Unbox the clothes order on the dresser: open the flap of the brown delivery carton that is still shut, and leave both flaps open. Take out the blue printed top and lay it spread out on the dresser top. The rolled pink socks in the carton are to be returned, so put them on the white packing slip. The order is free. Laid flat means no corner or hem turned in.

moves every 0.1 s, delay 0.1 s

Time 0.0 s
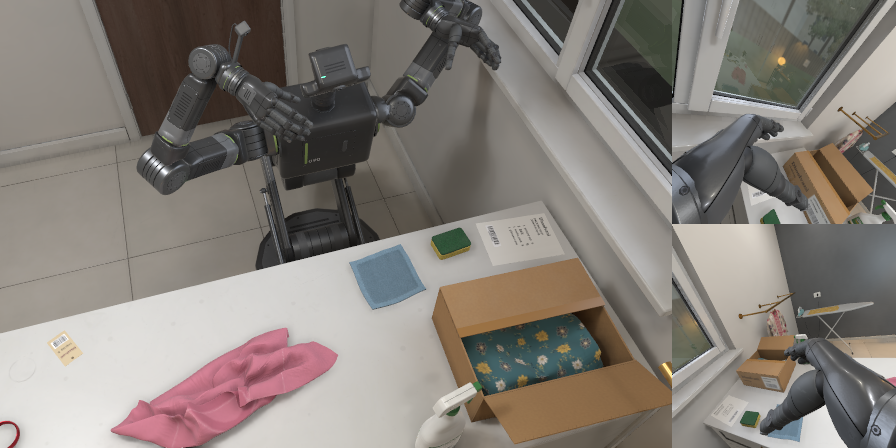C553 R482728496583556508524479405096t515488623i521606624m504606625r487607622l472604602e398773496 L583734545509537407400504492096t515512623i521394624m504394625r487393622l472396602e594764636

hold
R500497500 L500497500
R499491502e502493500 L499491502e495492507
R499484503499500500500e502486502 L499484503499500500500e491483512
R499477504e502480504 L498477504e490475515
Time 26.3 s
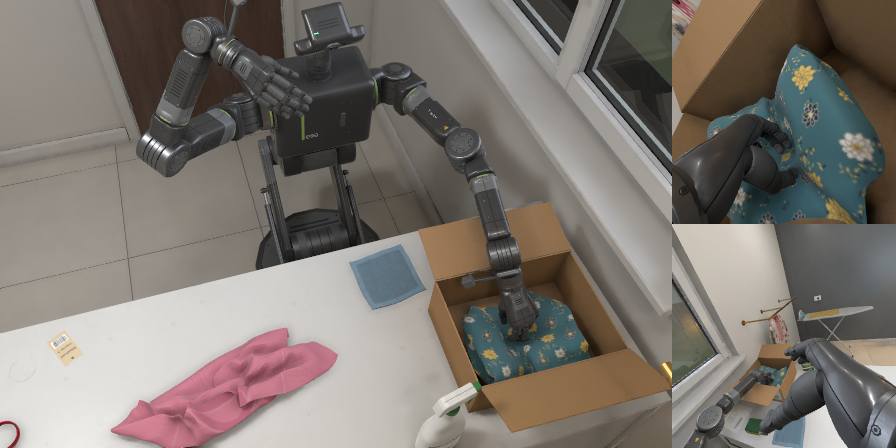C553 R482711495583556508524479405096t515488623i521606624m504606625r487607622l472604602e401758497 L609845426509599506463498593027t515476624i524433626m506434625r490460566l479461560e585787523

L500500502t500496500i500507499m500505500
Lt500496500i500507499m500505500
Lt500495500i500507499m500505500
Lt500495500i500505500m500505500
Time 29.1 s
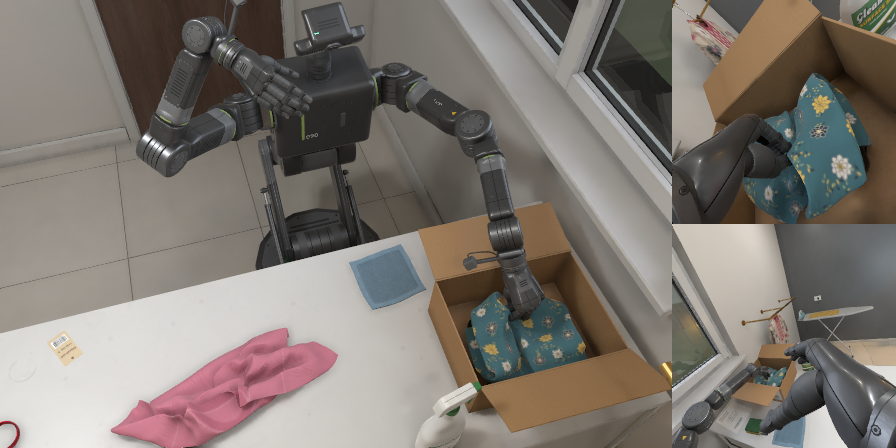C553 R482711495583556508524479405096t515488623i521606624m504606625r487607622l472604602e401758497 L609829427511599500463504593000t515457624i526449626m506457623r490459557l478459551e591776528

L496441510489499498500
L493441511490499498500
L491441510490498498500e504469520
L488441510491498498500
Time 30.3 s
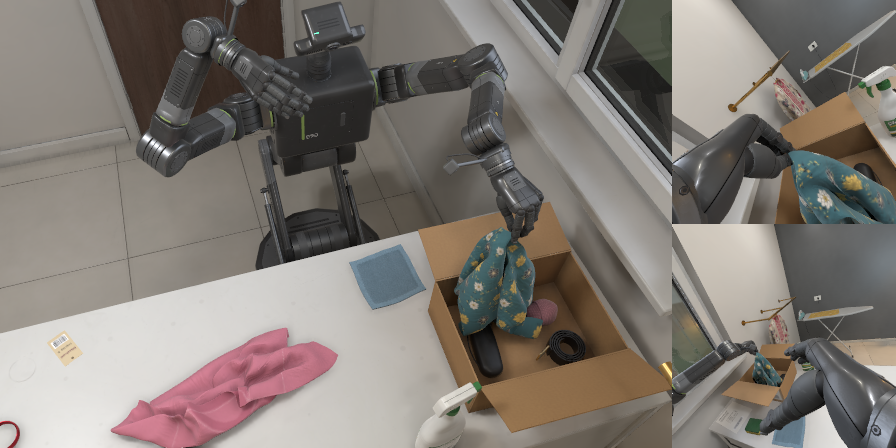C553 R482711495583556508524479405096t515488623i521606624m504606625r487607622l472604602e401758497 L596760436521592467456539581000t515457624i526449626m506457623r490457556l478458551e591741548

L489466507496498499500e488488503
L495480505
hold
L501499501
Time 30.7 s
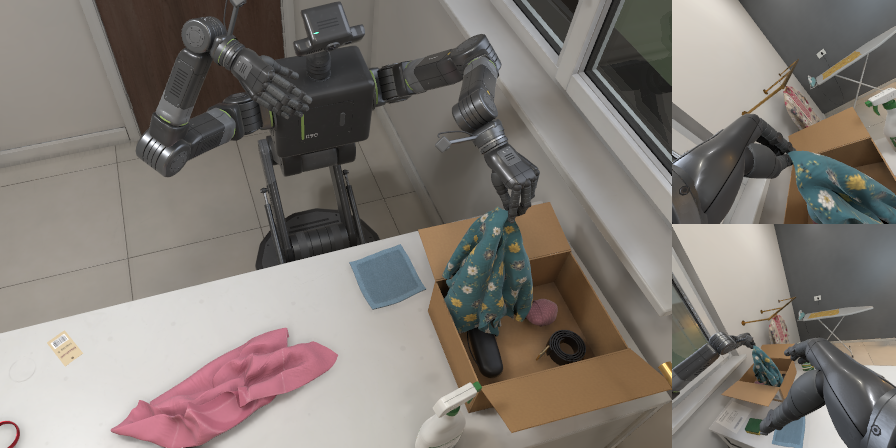C553 R482711495583556508524479405096t515488623i521606624m504606625r487607622l472604602e401758497 L591745439523590463454544577000t515457624i526449626m506457623r490457556l478458551e587735550

hold
L500499501499500500500
hold
hold
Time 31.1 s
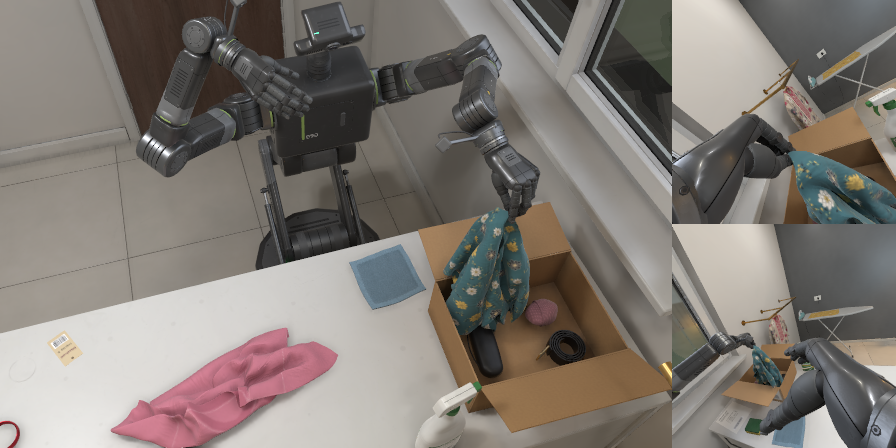C553 R482711495583556508524479405096t515488623i521606624m504606625r487607622l472604602e401758497 L591745439523590462453544577000t515457624i526449626m506457623r490457556l478458551e587736550

hold
hold
hold
hold
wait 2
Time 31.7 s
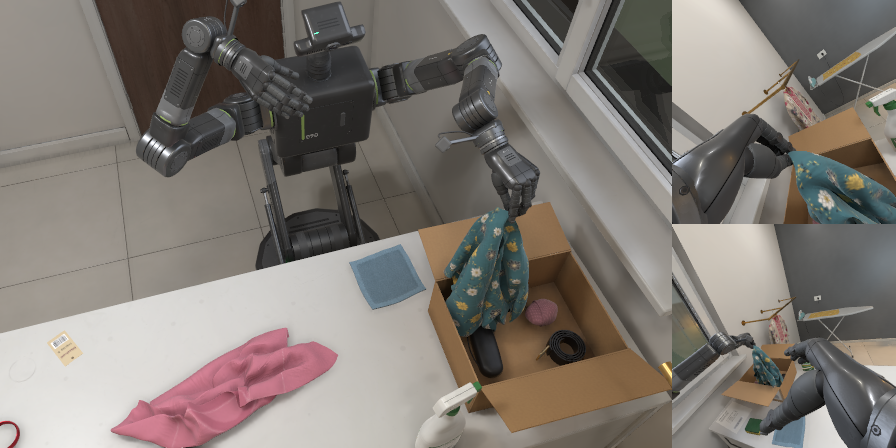C553 R482711495583556508524479405096t515488623i521606624m504606625r487607622l472604602e401758497 L591745439523590462453544577000t515457624i526449626m506457623r490457556l478458551e587736550

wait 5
Ri501500500r500492501l500499501
Ri502500500m501500500r500462496l502480507
Rm502500500r502438471l505448498
Ri502500500m502500500r502448450l507439471
Rr503476452l505461452
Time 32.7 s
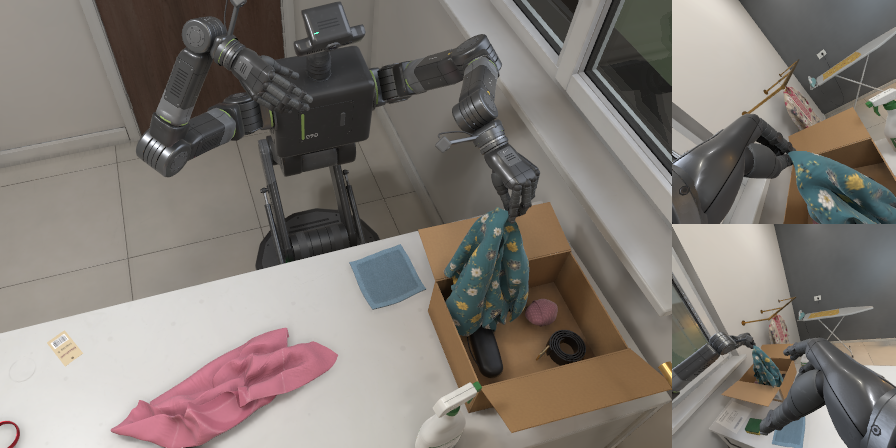C553 R482711495583556508524479405096t515488623i523605624m505606625r487564614l474578609e401758497 L591745439523590462453544577000t515457624i526449626m506457623r490457556l478458551e587736550

Rl502488465
Rl500500484
hold
R501505501500502500500t500502501i500497501m500499500r500500499l500501497 L497494503499498500500
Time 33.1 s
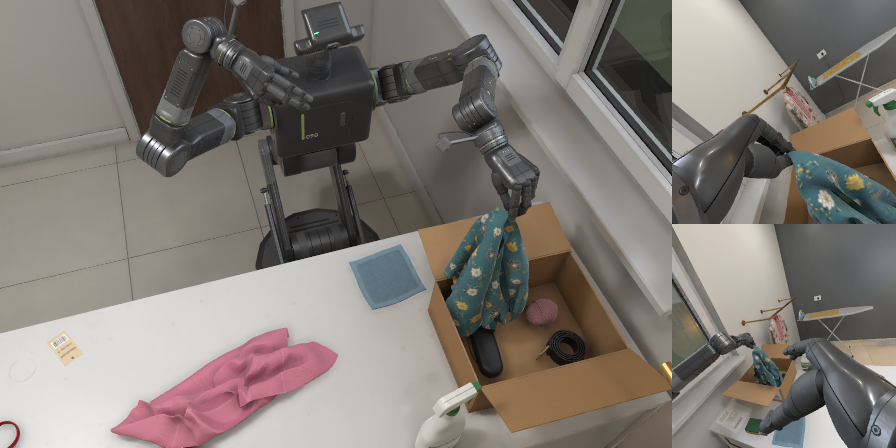C553 R482711495583556508524479405096t515488623i524605624m506606625r490540567l479538563e401758497 L591745439523590462453544577000t515457624i526449626m506457623r490457556l478458551e587736550

R503515499501506499500t500508503i499495502m500496501r500500498l501500498 L491486506498495500500
R505527496501512497500t500504501i500495501m500495500r500500499l500501499 L484477509497493500500
R507537494502516496500t500503501i500497500m500496500 L479470511496491500500
R509543493502518496500t500504500i500499499m500496499r500500501 L475467512496489501500
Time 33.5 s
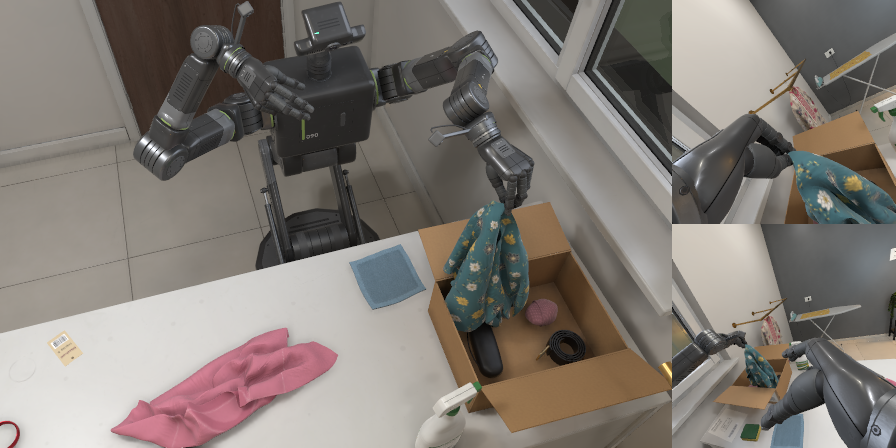C553 R484718493585553499512479403092t515493624i524598627m506602626r490540565l479539560e399761497 L587739441525589461448546572000t515457624i526449626m506457623r490457556l478458551e584733550

R510546493502519496500m500496500 L471467513495487501500
R511546493502520496500t500504499i500498498m500495500 L469471514495486501500
R511546493502520496500t500503499i500497498m500495500 L468475516495486502500e471492493
R513545493503520497500t500504500i500508498m500495500 L467482518495485503500e472495493
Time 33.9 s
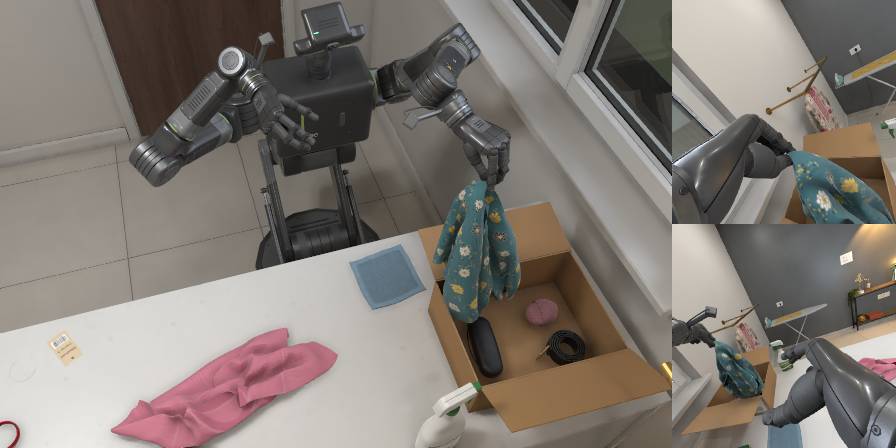C553 R487737489585548478484483403082t515498624i523594627m506597625r490540566l478539560e395766497 L576727446531587461436550558000t515457624i526449626m506457623r490457556l478458551e572727549

R515543494503519497500t500506500m500495500 L466490518495485504500e471495494
R517541495502519496500t500506500m500495500e523487492 L465498518496485504500e470494497
R517538497502520496500t500505500m500495500e526478495 L465504519496485505500
R519536499502520496500t500505500m500495500e534470497 L464509520497485506500
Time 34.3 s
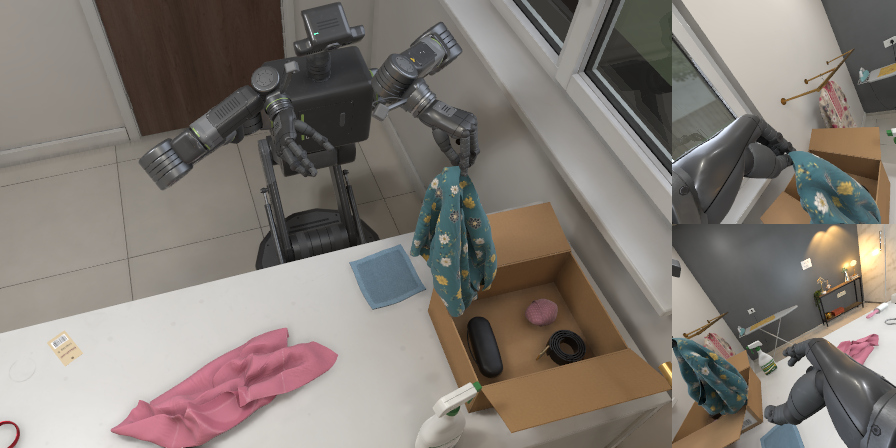C553 R493755485578545457458487410077t515505624i523603625m506590625r490540566l478539560e402766494 L562724452534586462423549540000t515457624i526449626m506457623r490457556l478458551e561725547

R522534500503520496500t500505500m500495500e545468497 L466513519497485506500
R526531501502520496500t500505500m500495500e552461503 L469515516497486505500e480505490
R528528502502520496500t499504500m500495500e557453513 L472518514497487505500e486510484
R529525503502519496500t499504500m500495500e559452521 L475520512498488505500e490513482
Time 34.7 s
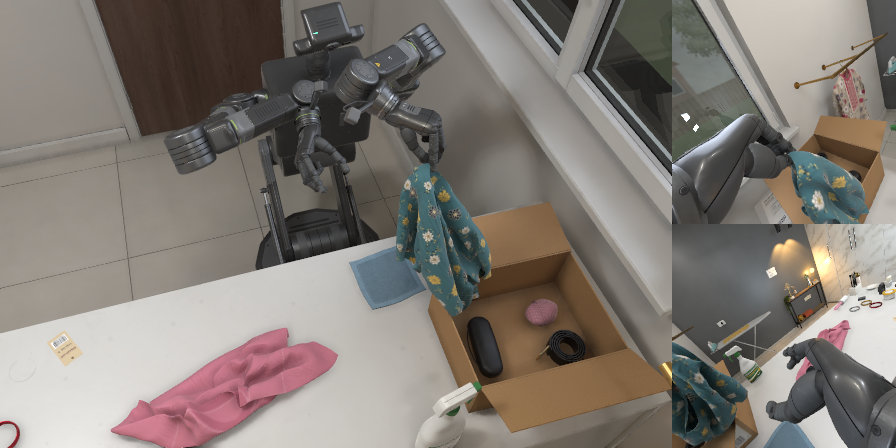C553 R501768484566542438434493425068t516510624i523603625m506584625r490540566l478539560e419752493 L548730459535587465413544521000t515457624i526449626m506457623r490457556l478458551e551725545

R528522504503519496500t500504500m500495500e561461524 L479521510498489505500e488510487
R525520505502518497500t500503500m500495500e557474522 L481521508498490504500e484504494
R520516504502514497500t500503500e546486516 L485519507499491503500e483500500
R513509503501509498500e528494510 L489513505499494502500e486498502
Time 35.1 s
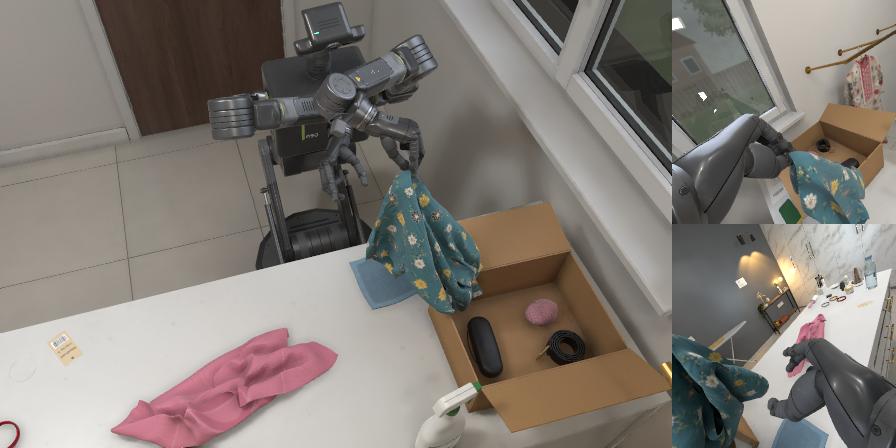C553 R512777484550541424417498444061t515514624i523603625m506578625r490540566l478539560e443737501 L539739463535588467408539506000t515457624i526449626m506457623r490457556l478458551e546728540

R505503502t501509499i500494502m500495499r500500499l501500499e511498504
Rt500499500i500499500m501500500r499500500l501500500
Rt500499500i500494500
Ri500492499 L500499501500500501500
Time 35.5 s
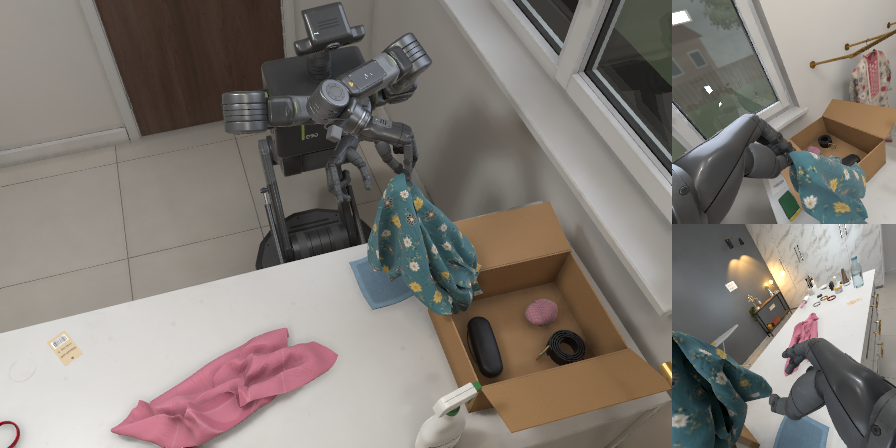C553 R514779484547540421414500449052t515519624i523600626m506574625r490540566l479539559e450735504 L538741463535588468408538503000t515457624i526449626m506457623r490457556l478458551e542728541

Ri500490499m500501500
Ri501490499
Ri501488500r501500500
Rt500503500i500497501m500498500
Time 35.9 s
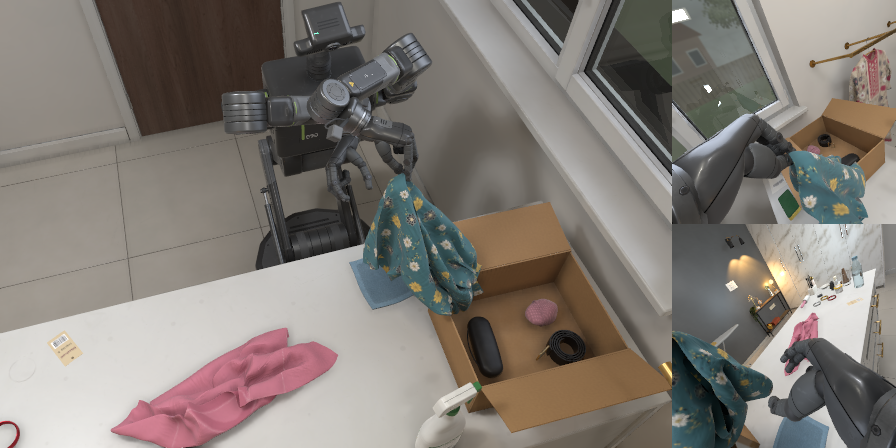C553 R514779484547540422414500448050t515517624i524587625m507577625r490540566l479539560e450735504 L537741463535588468407537503000t515457624i526449626m506457623r490457556l478458551e543728541

R501498502t501520496i499492500m499490497r500501498l500500498
Rt500499500i500497500m500501500r500501500l500499500
Rt500494501i500496500m500504501r500500501
Ri500498500r500500501l500500501
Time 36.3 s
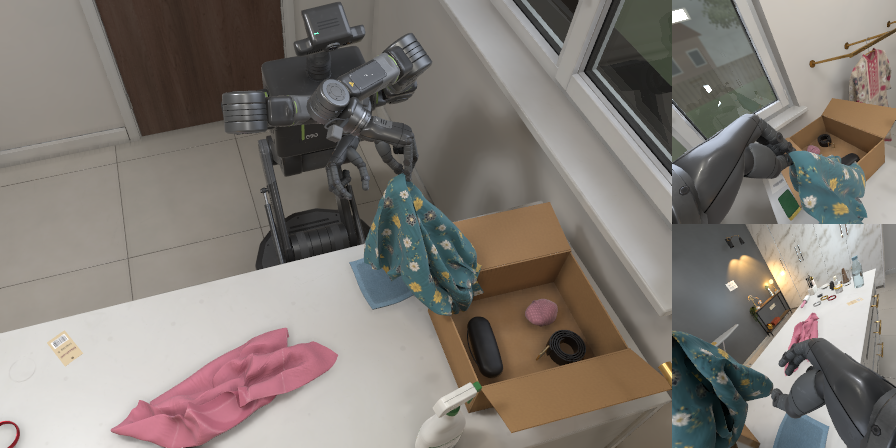C553 R514779484547541422414500448033t516527623i523579625m506571624r490541565l479539559e450735504 L537742463535588468407537503000t515457624i526449626m506457623r490457556l478458551e543728541

hold
hold
Ri500499500
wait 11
R503498490499498499500t500502500m500499500e494495503
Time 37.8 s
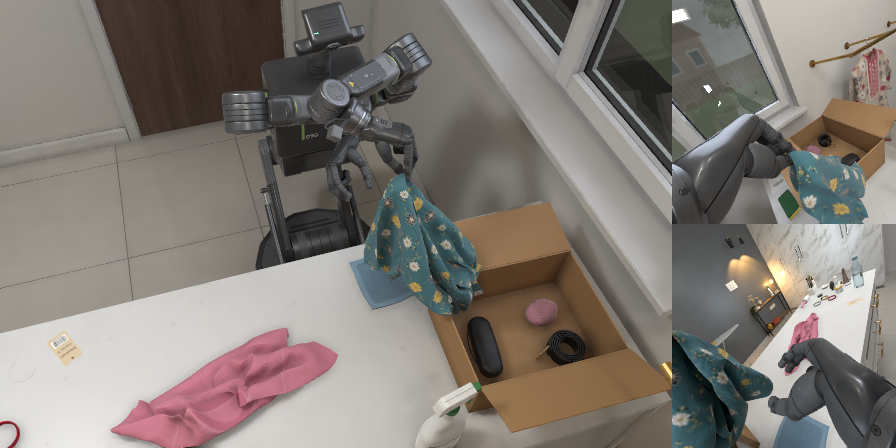C553 R514779484547541422414500448045t515517624i523577625m506577625r490540566l479539560e450735504 L537742463535588468407537503000t515457624i526449626m506457623r490457556l478458551e543728541

R506497479498496499500t500503500i500498500m500497500e488491505
R508495469498494498500t500507499i500497499m500497499r500500499l500500499e485487510
R510495467497493498500t500502500i500498500m500498500r500499500l501500500e486492506
R510494467497494498500t500504500i500498500m500498500r500499500e489500498
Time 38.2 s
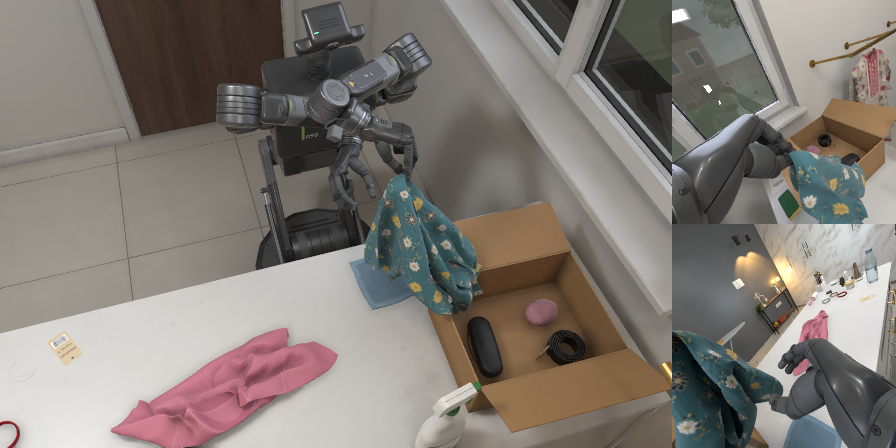C553 R516778477551539423417500444039t515520624i523575625m506574625r490540566l478539560e447732506 L537742463535588468407537503000t515457624i526449626m506457623r490457556l478458551e543728541

R511496470498495498500t500509499i500495500m500495499r500500498l500500498e493506493
R511498474499497498500t500499500i500499500m500500501r500501500l499500500
R511500478499498499500m500502500l500500501
R511500481
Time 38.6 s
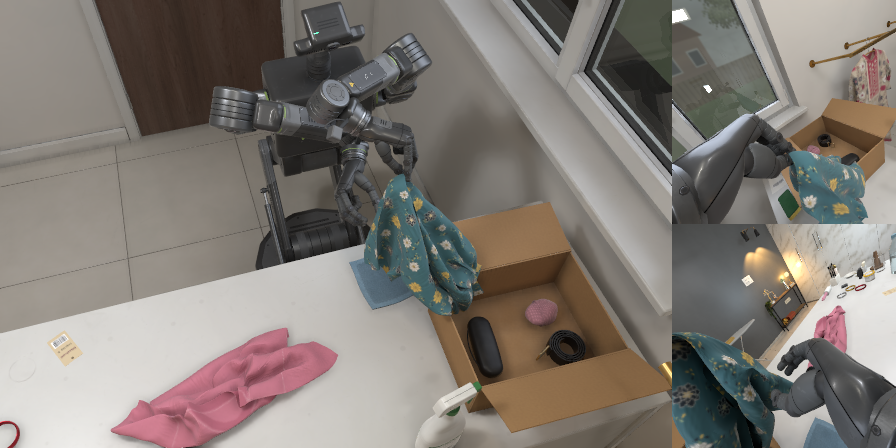C553 R520777464558535426421501439030t515526624i523571625m506571625r490540565l478539558e444733505 L537742463535588468407537503000t515457624i526449626m506457623r490457556l478458551e543728541

R509500485m500501500r500500501
R506500492
R502499498
Rt500499500
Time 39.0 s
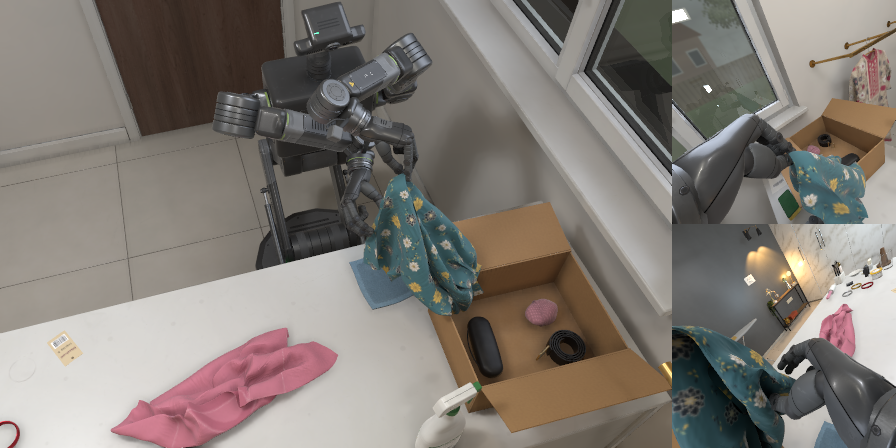C553 R524777457558534426422500438037t515521624i523573625m506574625r490540566l479539560e446735503 L537742463535588468407537503000t515457624i526449626m506457623r490457556l478458551e543728541

Rt500503500i500498500m500497500
Rt500505500i500496500m500495500
Ri500496500m500495500
Rt500504500i500496500m500495500
Rt500504500i500496500m500495500
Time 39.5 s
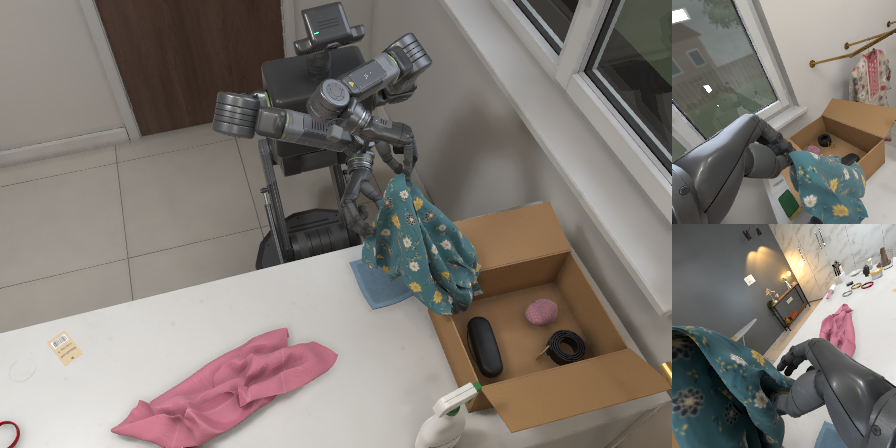C553 R524777457558534426422500438029t515525624i523569625m506569625r490540566l479539560e446736503 L537741463535588468407537503000t515457624i526449626m506457623r490457556l478458551e543728541

Ri500496500m500495500
Rt500504500i500496500m500495500
Rt500504500i500496500m500495500
Rt500504500i500496500m500495500
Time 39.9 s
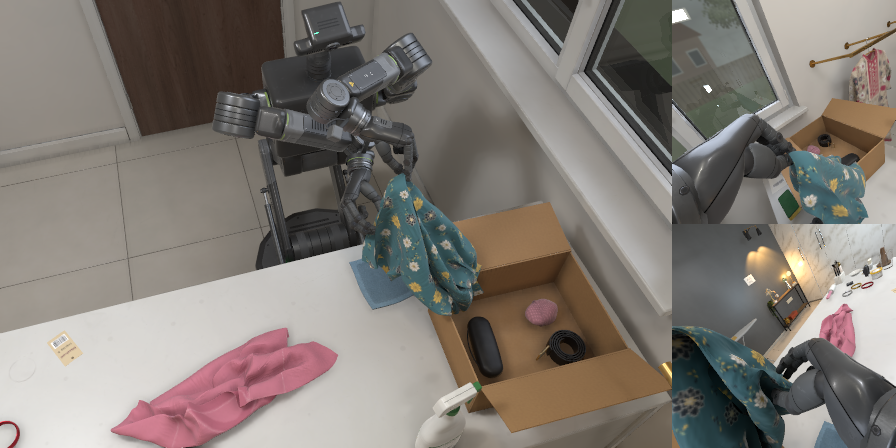C553 R524777457558534426422500438020t515529624i523565625m506563625r490540566l479539560e446736503 L537741463535588468407537503000t515457624i526449626m506457623r490457556l478458551e543728541

Rt499504500i500496500m500495500
Rt499504500i500495500m500494500
Rt500504500i500495500m500494500
Rt500504500i500495500m500494500
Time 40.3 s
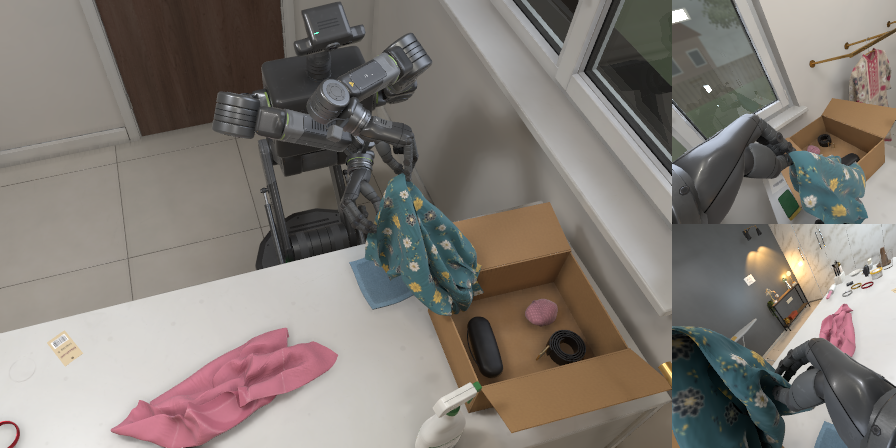C553 R524777457558534426422500438010t515533624i523560625m506558626r490540566l479539560e446736503 L537742463535588468407537503000t515457624i526449626m506457623r490457556l478458551e543728541

Rt500505500i500495500m500494500
Rt500505500i500495500m500494499
Rt500506500i500494500
Rt500503499i500493499
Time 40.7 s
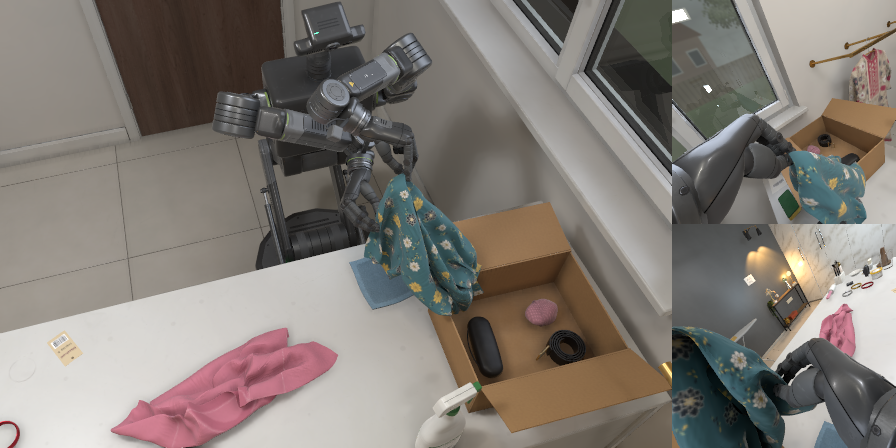C553 R524777457558534426422500438001t515536625i524554626m507551627r490540566l479539560e446736503 L537742463535588468407537503000t515457624i526449626m506457623r490457556l478458551e543728541

Rt500506498i499496498
Rt502523492i497490496m498488494r500500498l500500498
Rt505539482i495484492m497481489r500500497
Rt508549472i494480489m497476484l501500497
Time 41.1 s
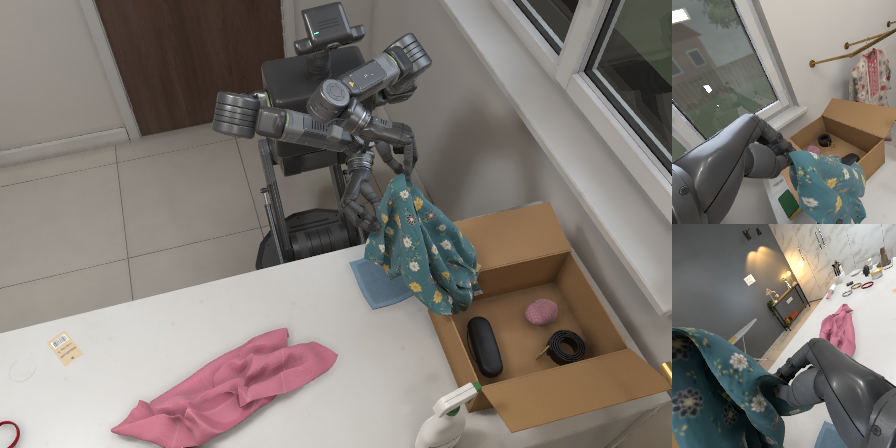C553 R524777457558534426422500438000t514535626i524549625m506551627r490540566l479539560e446736503 L537742463535588468407537503000t515457624i526449626m506457623r490457556l478458551e543728541

Rr500500497
Ri495479488r500500497l501501497
Rt508548472r500500497
Rm496475483r500500497l500500498
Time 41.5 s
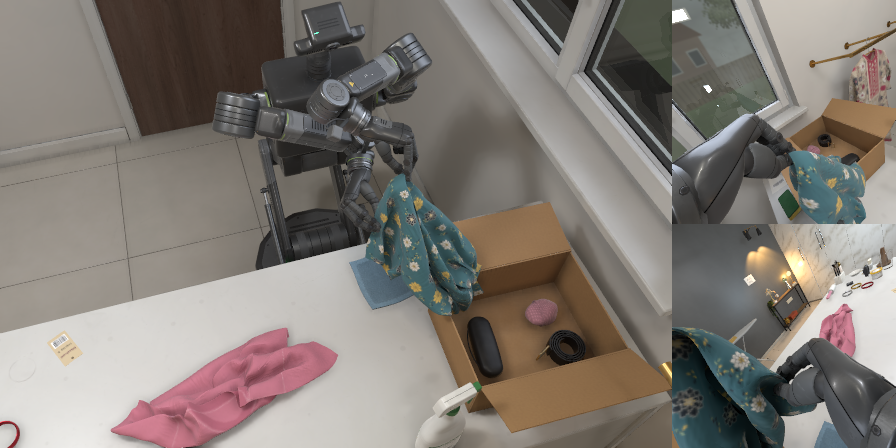C553 R524777457558534426422500438000t514536625i523551626m507551627r490540562l479539556e446736503 L537742463535588468407537503000t515457624i526449626m506457623r490457556l478458551e543728541

Ri493478488r500500497l500500498
Rl500500498
Rr500501498l500501498
Rt507548472l500501498
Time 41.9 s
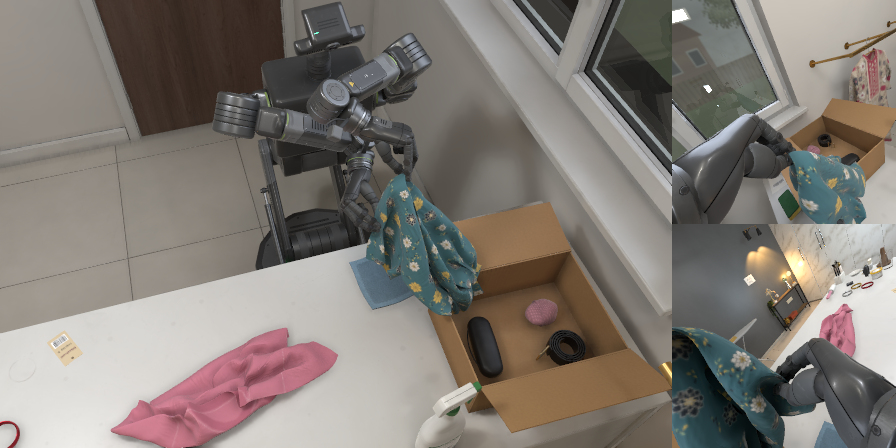C553 R524777457558534426422500438000t514537625i524551626m507551627r491540559l479540554e446736503 L537742463535588468407537503000t515457624i526449626m506457623r490457556l478458551e543728541

Rr499501498
Rr499501499l500501499
Rr499501499
R499498501r500502499
R491492499500497503500 L500497500500504501500
R481485498499494507500 L499494499500508503500e513501499
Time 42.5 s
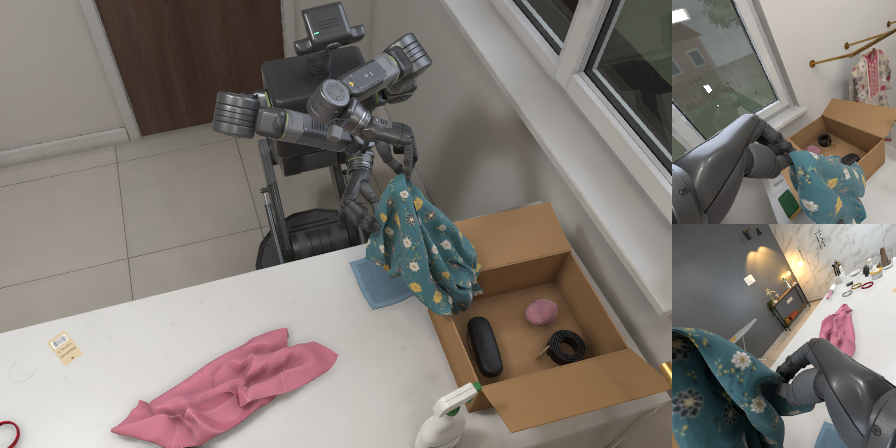C553 R524777457558535427422500438000t515537625i524551626m507551627r490543556l478542551e445735503 L537742463534588468407537503000t515457624i526449626m506457623r490457556l478458551e543728541

R469476497499491510500 L499490497499512506500e520501499
R461470496499488513500 L498489495499515507500e523500501
R458465496499487514500 L499487494498517508500
R460462497498486515500 L498487494498517508500
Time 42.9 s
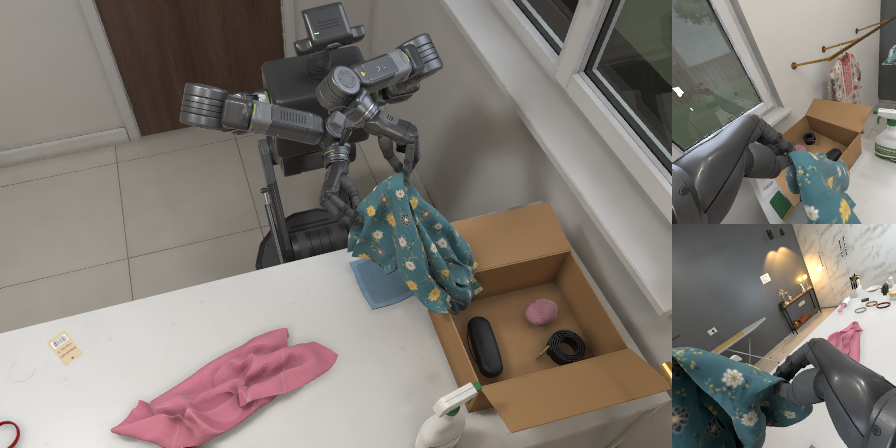C553 R513769456562542433430490429000t514537625i524551626m507551627r490543556l478542551e428732506 L537739461523590463406531517000t515457624i526449626m506457623r490457556l478458551e549728541

R467456499498486515500e442510515 L499487494498517508500
R474450500499487515500e454515510 L500487494499518508500
R482444502499488514500e469512507 L501488493499518508500
R490441504498488513500e484505505 L501488493498518509500
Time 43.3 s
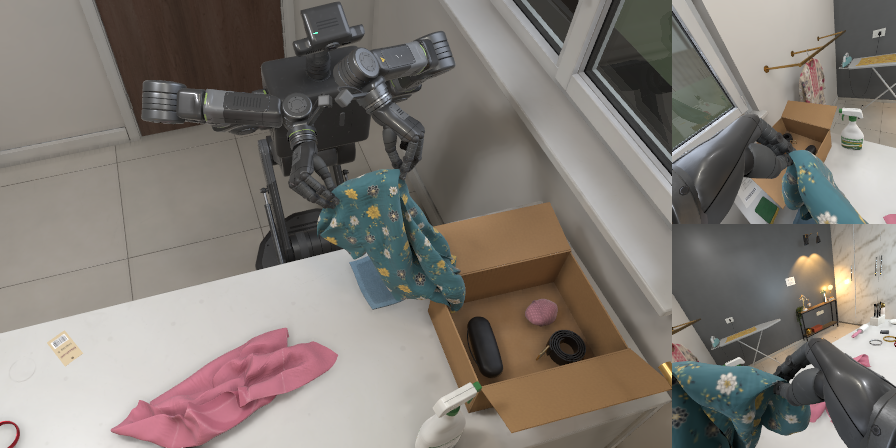C553 R499753455564553444448477418000t514537625i524551626m507551627r490543556l478542551e405735513 L535734458504591458410522539000t515457624i526449626m506457623r490457556l478458551e558728543

R498440507498489512500e498498502 L500487494498517509500
R502441508499490511500 L500487495498517508500
R504442508499491510500 L500488494498517508500
R505443508498491509500 L500489493498517508500
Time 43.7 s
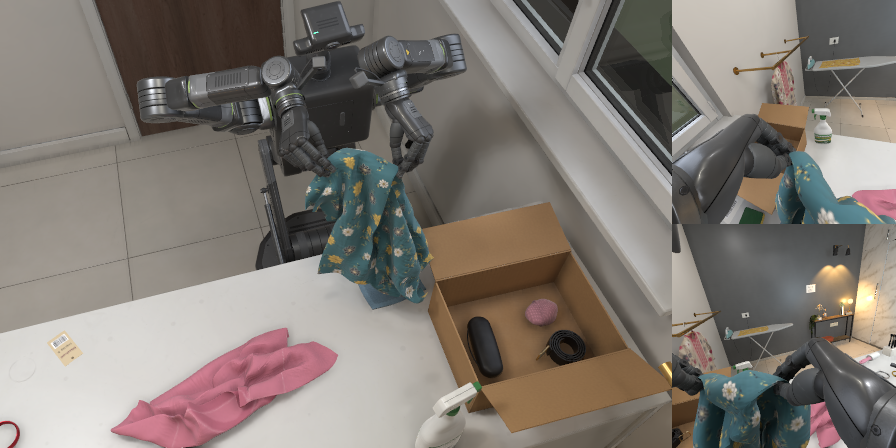C553 R497727458561565455468468411000t514537625i524550626m507551627r490543556l478542551e402735514 L533729454481589459422512562000t515457624i526449626m506457623r490457556l478458551e565729544

R505453508498492508500 L500490495499514506500
R504464507499494506500e517493499 L500492496499510505500m498516488
R501480504499497503500e511499496 L499495499499506503500t504470483i493515493m499507493r500501502l500501501
R500492502 Lt501497497i498497499m501487502r500502506l501501503
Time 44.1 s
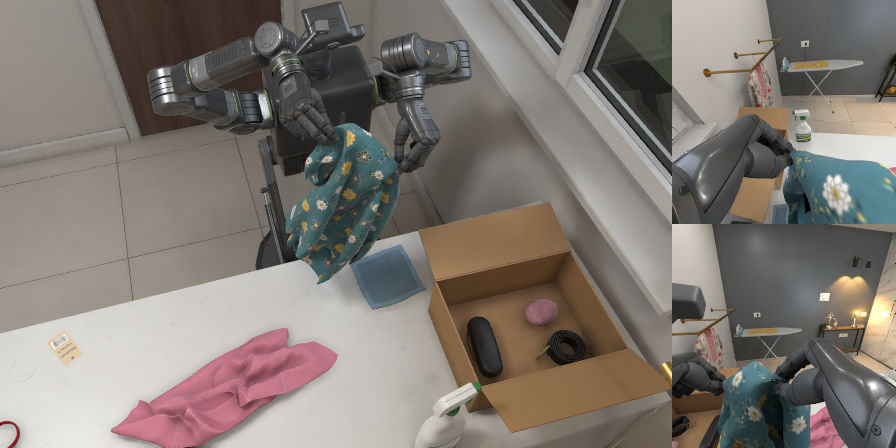C553 R498710460559570460480464409000t514537625i524550626m507551627r490543556l478542551e409729516 L533725452466586462434507574000t515456624i526450626m506457623r490457556l478458551e569732542

Lt500518500i497482500m501472504r500502505l501503506
Lt500525501i497482500m501478502r500501507l500502505
R500499502500500500500 Lt499525501i499482499m500484500r500501505l500501503
Lt500510501i499491500r500501503l500500502
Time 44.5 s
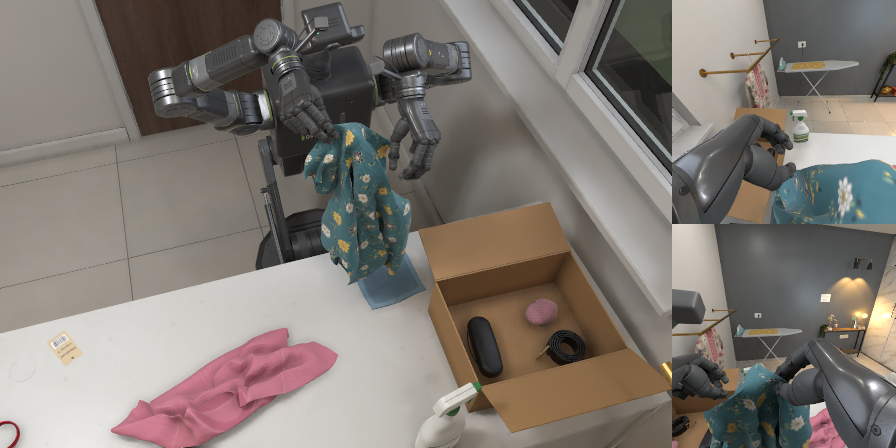C553 R498709460559570460480464409000t514537625i524550626m507551627r490543556l478542551e410730515 L532725452466586462435507575019t515469624i525436626m507434626r490459562l478461556e570732542

Lt500502500i499497500r500500502l501500502
R501499501 L502499502i499500500
R501498499500502503500 L507497510498499502500t500502500i500498500m500497500l500500502
R500496497499504506500 L513495519496498506500t500502500i500498500m500498500l500500501
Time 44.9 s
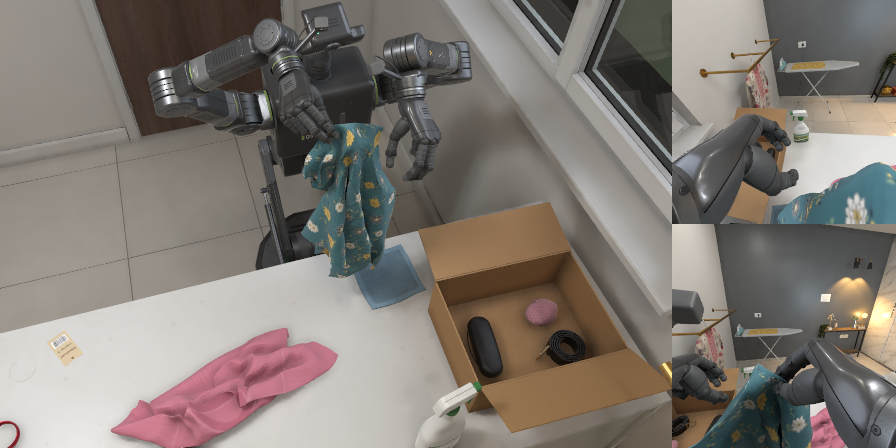C553 R498709460559570460480464409000t514537625i524550626m507551627r490543556l478542551e410730515 L533725452466586462434507575036t515479624i524428625m506428625r490460566l479461559e570732542

R501494495498507510500 L518501529493497509500t500506500i500494500m500494500
R501492494497508512500 L520512534491497512500t500502500i500498500m500498500
R502493492498509513500 L512530529492498511500t500504500i500496500m500496500
R501493491498510514500 L502544518494498509500
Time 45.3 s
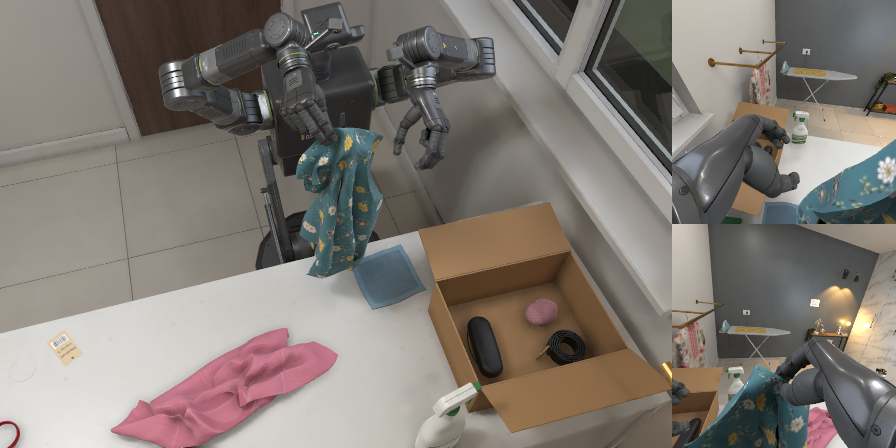C553 R497708457547576454478460411000t514537625i524550626m507551627r490543556l478542551e416726517 L538726461458578454431506572045t515483624i524423625m506423625r490460566l479461559e586735550

R499494489498510514500 L492553509495498507500
R497494489497510514500 L489553506496499506500e524522506
R497494490497510514500 L489553506496499505500
R499493491497510515500 L490552507496499505500
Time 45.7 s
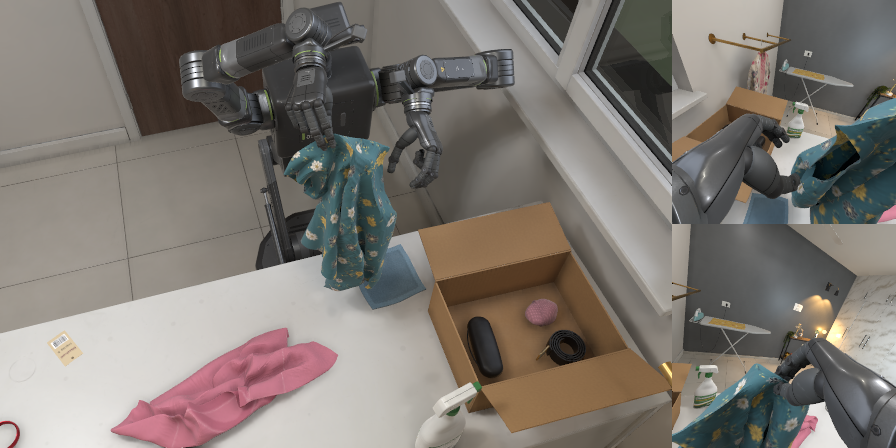C553 R496706452525581447475453415000t514537625i524550626m507551627r490543556l478542551e427722519 L537746466451569446428504570050t515486624i524421625m506421625r490460566l479461559e600746554

R499493491497510514500 L491553507496498506500
R500494490497510514500 L491552506496499506500
R499495490498509513500 L490551506496499506500e509522495
R499495491498509513500 L490548506496499505500e506520494
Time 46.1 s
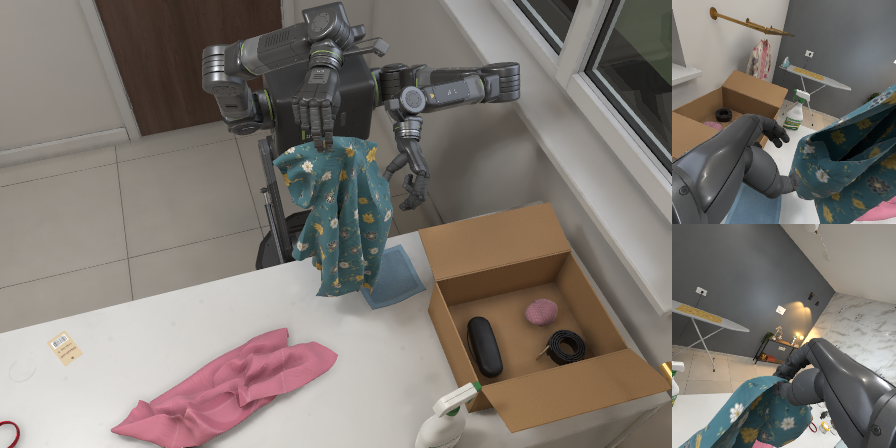C553 R495704448500582443474445421000t514537625i524550626m507551627r490543556l478542551e439720521 L534767468447561441427502568050t515486624i524421625m506421625r490460566l479461559e606755553

R498495493498507510500 L492539505497499504500e504517494
R498496495498505508500 L493530504498499503500
R498497498499503505500 L496516503499499502500
hold
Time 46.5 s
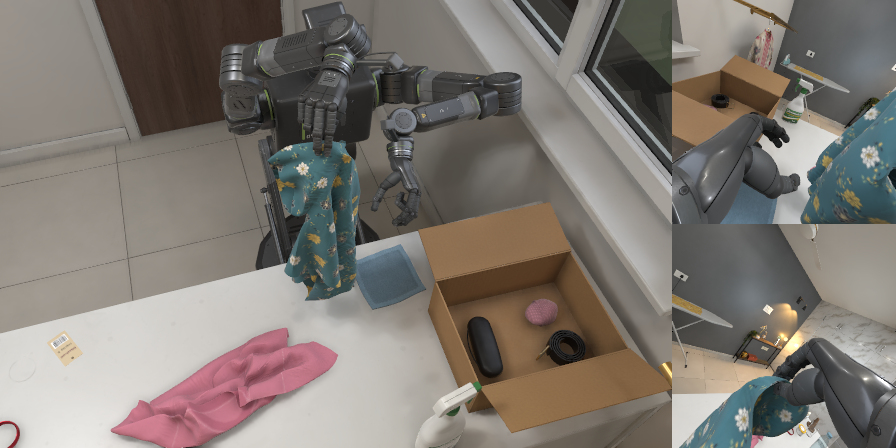C553 R495702444481579442475439425000t514537625i524550626m507551627r490543556l478542551e449720522 L531784469444555438426500567050t515486624i524421625m506421625r490460566l479461559e608763551

R498499501
hold
hold
hold
